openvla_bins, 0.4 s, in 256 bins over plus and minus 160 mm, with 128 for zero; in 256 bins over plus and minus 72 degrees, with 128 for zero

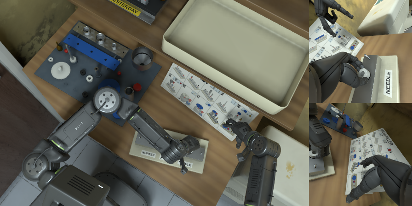R 309 128 1117, -5 33 94, -39 -88 29, 81, tips 13 -11 103, 20 89 104, 5 90 105, -8 33 56, -18 32 51. L 147 198 1185, -5 34 94, -86 46 -21, 23, tips 13 -22 104, 20 -57 105, 6 -58 105, -9 -36 47, -18 -35 43. Base. Camera 1251, 5 -33 -94

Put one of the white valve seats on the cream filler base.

128 128 128 128 128 128 255 128 128 128 128 128 128 128 128 128 128 128 128 128 128 128 128 129 132 128 128 128 26 128 128 128 128 128 128 128 128 128 128 128 128 128 128 128 128 128 128
